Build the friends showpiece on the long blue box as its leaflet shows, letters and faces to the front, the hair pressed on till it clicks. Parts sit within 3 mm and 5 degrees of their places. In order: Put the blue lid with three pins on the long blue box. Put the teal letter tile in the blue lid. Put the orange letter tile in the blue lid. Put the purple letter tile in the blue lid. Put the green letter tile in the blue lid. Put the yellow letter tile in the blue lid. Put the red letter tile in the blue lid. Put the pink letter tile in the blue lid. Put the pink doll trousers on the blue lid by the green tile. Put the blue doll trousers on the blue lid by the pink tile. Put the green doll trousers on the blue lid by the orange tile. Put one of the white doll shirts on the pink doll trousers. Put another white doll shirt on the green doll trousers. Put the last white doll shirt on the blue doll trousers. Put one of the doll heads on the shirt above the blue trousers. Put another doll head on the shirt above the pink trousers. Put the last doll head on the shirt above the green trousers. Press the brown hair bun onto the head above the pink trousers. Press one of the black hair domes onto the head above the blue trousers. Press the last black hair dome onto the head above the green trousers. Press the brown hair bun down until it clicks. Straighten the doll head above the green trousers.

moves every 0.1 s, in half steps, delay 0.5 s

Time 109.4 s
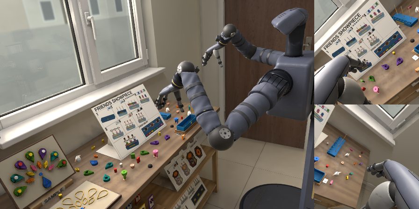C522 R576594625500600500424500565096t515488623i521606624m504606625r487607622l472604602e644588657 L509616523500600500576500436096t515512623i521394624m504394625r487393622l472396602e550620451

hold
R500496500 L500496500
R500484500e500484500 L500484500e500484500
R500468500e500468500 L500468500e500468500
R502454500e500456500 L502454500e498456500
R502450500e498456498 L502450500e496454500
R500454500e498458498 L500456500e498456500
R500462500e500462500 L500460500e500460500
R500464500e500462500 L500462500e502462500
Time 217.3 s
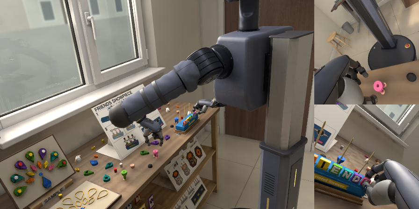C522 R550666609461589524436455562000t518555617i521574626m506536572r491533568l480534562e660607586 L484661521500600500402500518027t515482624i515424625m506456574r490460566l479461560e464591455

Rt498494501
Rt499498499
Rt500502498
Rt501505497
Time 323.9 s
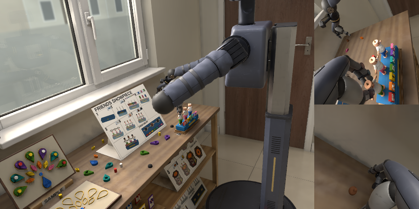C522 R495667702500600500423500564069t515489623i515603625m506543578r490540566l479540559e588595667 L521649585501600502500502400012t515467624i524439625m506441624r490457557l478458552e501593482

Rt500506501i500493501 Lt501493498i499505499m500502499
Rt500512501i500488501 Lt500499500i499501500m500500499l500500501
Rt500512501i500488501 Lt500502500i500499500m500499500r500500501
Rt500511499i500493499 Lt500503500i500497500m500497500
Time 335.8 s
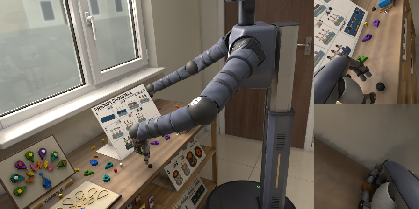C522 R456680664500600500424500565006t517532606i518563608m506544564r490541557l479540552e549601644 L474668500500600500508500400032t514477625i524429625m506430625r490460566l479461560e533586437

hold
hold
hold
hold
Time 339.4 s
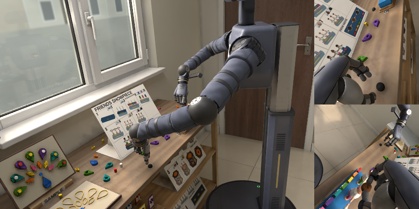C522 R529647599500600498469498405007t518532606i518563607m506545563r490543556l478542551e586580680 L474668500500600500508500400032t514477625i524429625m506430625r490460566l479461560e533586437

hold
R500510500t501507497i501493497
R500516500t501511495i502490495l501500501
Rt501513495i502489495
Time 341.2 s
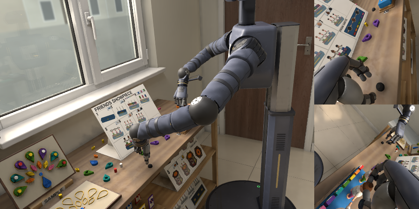C522 R528651599500600498469498405005t518534603i518562606m506545563r490543556l478542551e585582679 L475667500500600500508500400032t514477625i524429625m506430625r490460566l479461560e533586437

hold
hold
R500504500t500506498i501493498
Rt500500499i500499500
Rt500498500i500501500
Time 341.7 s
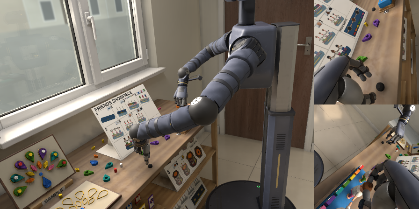C522 R528651599500600499469499405005t518534604i518562607m506545563r490543556l478542551e584582679 L474668500500600500508500400032t514477625i524429625m506430625r490460566l479461560e533586437

Rt500497500i500502499
Rt500496502i500503500
Rt499493501i499507500m500499503r500499502l500499501
Rt499493501i499507501m500500506r500500504l501497503
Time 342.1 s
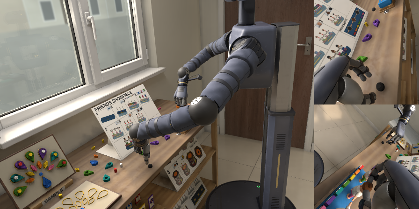C522 R528651599500600499469499405005t518533605i518563607m506545563r490543556l478542551e584582679 L474667500500600500508500400032t514477625i524429625m506430625r490460566l479461560e533586437

Ri499504501m500498507r500499504l500499504
Rm500500506r500497504l500499503
Rt500499501m500500505r500498504l501499506
R500486500m500501504r500498504
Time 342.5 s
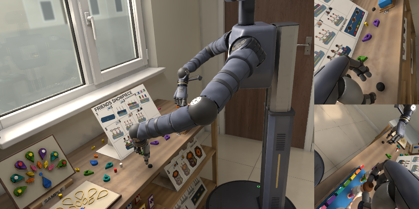C522 R528651599501600499469499405011t518530605i518566607m506544563r490543556l478542551e584582679 L474668500500600500508500400032t514477625i524429625m506430625r490460566l479461560e533586437

R500462500r500500502
R492454504500496500500r500500502
R476466505500490500500
R452498505500484500500r500500502
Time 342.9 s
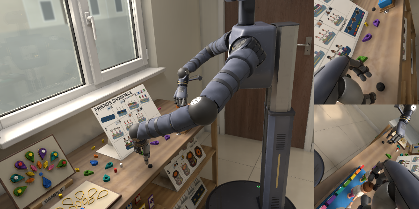C522 R528651599501600499469499405019t517523606i517571608m506543571r490540561l478540555e584582679 L474667500500600500508500400032t514477625i524429625m506430625r490460566l479461560e533586437

R430538504502480498500
R422572502502474498500
R426592498500466500500
R442590495500464502500e435546442
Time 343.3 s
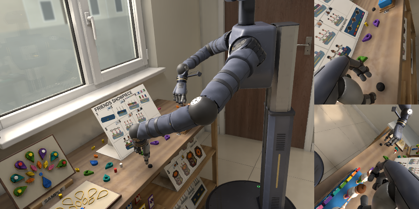C522 R527644599500600499471499404020t517523607i517571608m506544574r490540565l479539559e584580680 L474667500500600500508500400032t514477625i524429625m506430625r490460566l479461560e533586437

R460572494500468504500e449534451
R476544497500478504500
R492518498
hold
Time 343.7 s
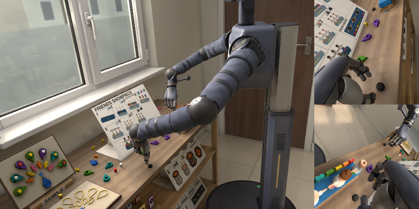C522 R512654600502600500488500401020t517523607i517571608m506544574r490540566l479539559e573586673 L474668500500600500508500400032t514477625i524429625m506430625r490460566l479461560e533586437

R502500502
hold
R502510500
R508524500
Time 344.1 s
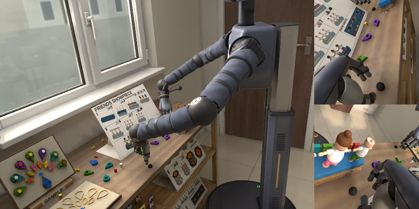C522 R505667598500600499508499400020t517523607i517571608m506544574r490540566l479539559e562594663 L474668500500600500508500400032t514477625i524429625m506430625r490460566l479461560e533586437

R512538503
R508546502
R504546500
R502538500
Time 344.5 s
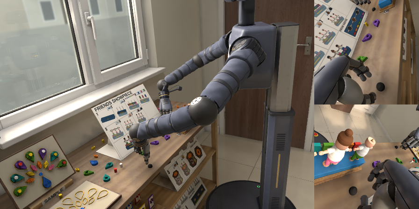C522 R505668598500600500508500400020t517523607i517571608m506544574r490540566l479539559e562594663 L474667500500600500508500400032t514477625i524429625m506430625r490460566l479461560e533586437

R500526500
R500512500
R500502500
hold
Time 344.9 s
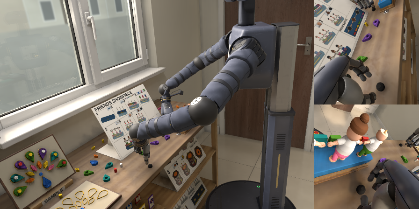C522 R507676599500600500508500400020t517523607i517571608m506544574r490540566l479539559e563597661 L474667500500600500508500400032t514477625i524429625m506430625r490460566l479461560e533586437

hold
Rt501508500i501492501
Rt500504500i500499500
Rt500504499i501497499m500500498r500501498l500501499
Rt500504498i501496498m500500497r500500497l500500497
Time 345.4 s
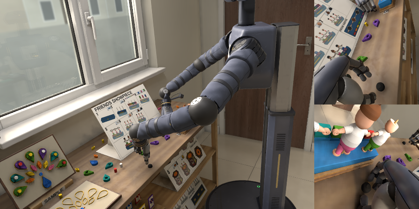C522 R507680599500600500508500400019t517523607i517571607m506544574r490540566l479539559e563600659 L474668500500600500508500400032t514477625i524429625m506430625r490460566l479461560e533586437

Rm500500497l501500497
Rm500500497r500500497l501500497
Rt500503499i500497499m500500497r500500497l501501497
Rm500500497
Rt500503500i500497500m500500497r500500497l500500498
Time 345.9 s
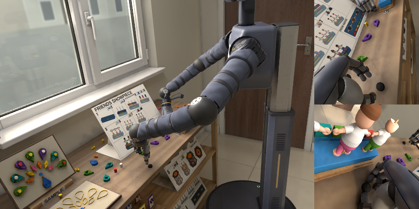C522 R507681599500600500508500400013t517528606i518567607m506544573r490540565l479539559e563600659 L474668500500600500508500400032t514477625i524429625m506430625r490460566l479461560e533586437

Rt501504499i501496499m500500497l500500498
Rm500500497r500501497l500500498
Rt501505499i501495499m500500497l500501498
Rm500500497r500501498
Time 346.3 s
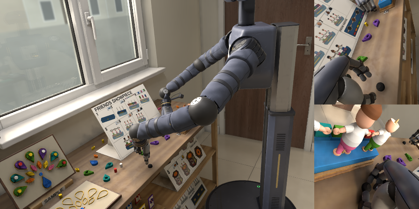C522 R507681599500600500508500400007t517531605i518563606m506544569r490540561l479540555e563600659 L474668500500600500508500400032t514477625i524429625m506430625r490460566l479461560e533586437

R500496500m500501498r500501499l500501499
R500488500t500505498l500501499
R500480500
R500476500r499501499
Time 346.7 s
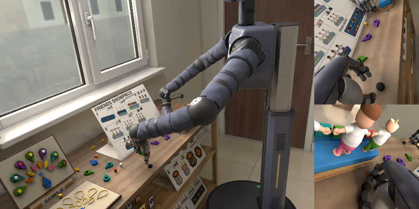C522 R507681599500600500508500400007t518532605i518563607m507544565r490540558l479540552e563600659 L474668500500600500508500400032t514477625i524429625m506430625r490460566l479461560e533586437

R500480502
hold
R500498500
hold
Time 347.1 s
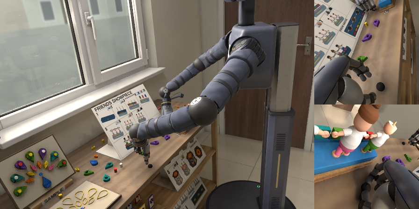C522 R507679599500600500508500400007t518532606i518563608m506545563r490541557l478541551e563600659 L474668500500600500508500400032t514477625i524429625m506430625r490460566l479461560e533586437

hold
R510476507500502500500e505482516
R519450513498504498500e518468533
R527424522494508500500e535460546
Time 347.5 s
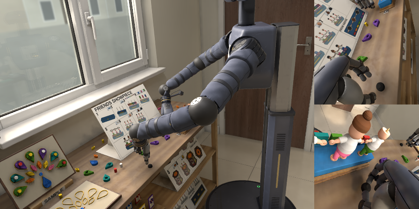C522 R507676599500600500508500400007t518532606i518563608m506545563r490542556l478542551e563598661 L474668500500600500508500400032t514477625i524429625m506430625r490460566l479461560e533586437

R535410526492510500500e549456553
R544402529494514500500e559448555
R555406527496518498500e569446554
R569418528500528500500e585440553
R581436527504538500500
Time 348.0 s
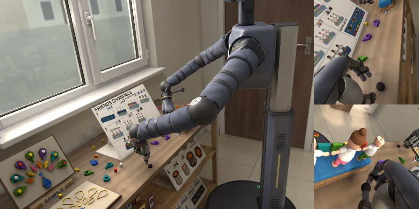C522 R509669601500600499506499400007t518532606i518563608m506545563r490542556l478542551e565595664 L474668500500600500508500400032t514477625i524429625m506430625r490460566l479461560e533586437

R583466523506536498500
R571494516506526496500
R546520509504516496500
R518534503
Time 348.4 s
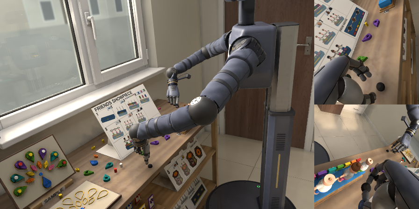C522 R519648606500600495494495400007t518532606i518563608m506545563r490542556l478542551e578584676 L474668500500600500508500400032t514477625i524429625m506430625r490460566l479461560e533586437

R504526500
R500510500
hold
hold
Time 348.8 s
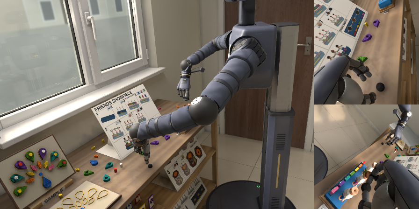C522 R535643611499600500471500404007t518532606i518563608m506545563r490542556l478542551e596573684 L475667500500600500508500400032t514477625i524429625m506430625r490460566l479461560e533586437

R500504500
R498510500500500502500
R500514500
R500514500
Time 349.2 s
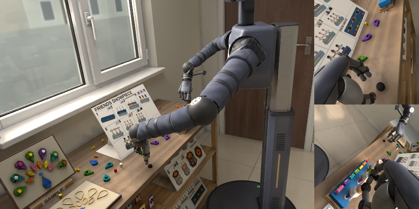C522 R536647611500600500469500405007t518532606i518563608m506545563r490542556l478542551e598574684 L474668500500600500508500400032t514477625i524429625m506430625r490460566l479461560e533586437

R500510500
hold
hold
Rt501506498i501494497r500501500
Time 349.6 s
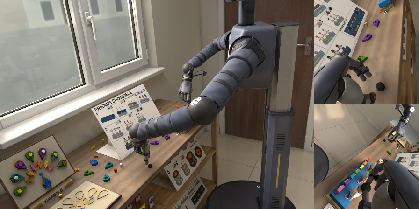C522 R536649611499600500469500405007t518532606i518563608m506545563r490542556l478542551e598574684 L474668500500600500508500400032t514477625i524429625m506430625r490460566l479461560e533586437

Rt501510496i502490495l500500501
Rt501512495i502489494
Rt501513495i502488494
R500510502
R500516502l500500499
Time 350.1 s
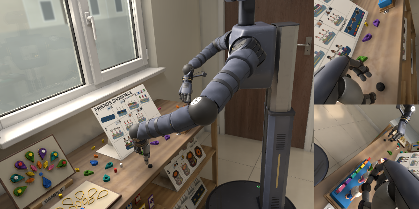C522 R536650611499600500469500405007t517532606i518563607m506545563r490542556l478542551e598575684 L474668500500600500508500400032t514477625i524429625m506430625r490460566l479461560e533586437

R502514500
R502512500
Rt501513494i501487494
Rt502514494
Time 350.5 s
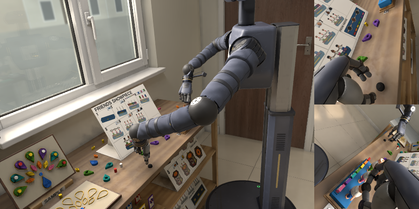C522 R536650611499600500469500405007t518532606i519563607m506545563r490543556l478542552e598575684 L474668500500600500508500400032t514477625i524429625m506430625r490460566l479461560e533586437

R502510502502500500500t502515494
R502506502
R502502502
R500500502t501514494
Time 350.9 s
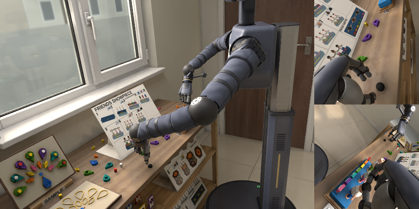C522 R536651611499600500469499405006t517532605i519562606m506545563r490543556l478542551e597575684 L474667500500600500508500400032t514477625i524429625m506430625r490460566l479461560e533586437

hold
hold
R502502500t501512494
Ri503488494
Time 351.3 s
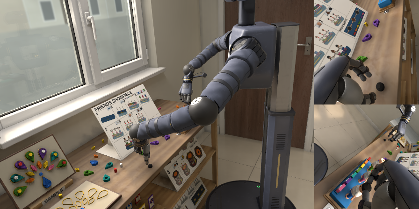C522 R536651611498600500469500405006t518533605i518562606m506545563r490543556l478542551e598575684 L474668500500600500508500400032t514477625i524429625m506430625r490460566l479461560e533586437

Lt501504501i499495502m500504498
Ri502488494 Lt500515502i497484503m499517487
Lt500526500i496474500m499526468
Lt500530498i493473497m500522458
Lt501522497i494481496m501510467
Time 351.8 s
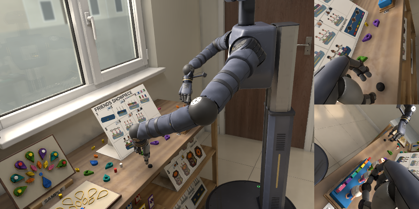C522 R536650611498600500469500405006t518533606i518562607m506545563r490543556l478542551e598575684 L474667500500600500508500400032t514477625i524429625m506430625r490460566l479461560e533586437

Lm501501482
Lt500504499m500500492
Lm500500496
Rt501509496i502491496 Lt500492501i499504501
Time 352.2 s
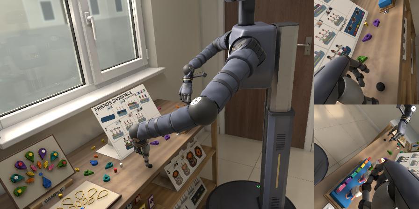C522 R536650611498600500469500405006t518533606i518562607m506545563r490543556l478542551e598575684 L474667500500600500508500400050t514495626i521409627m505452603r490460566l479461560e533586437

Rt500503499i500497499 L504508500t500489501i499511501
R500500500t500499500i500501500 L506516500t500488501i499511501
R500486500t500498500i500502500 L508520500t500490498i500513496
R500470500t500497500i500503500 L506522500t500489492i500512489
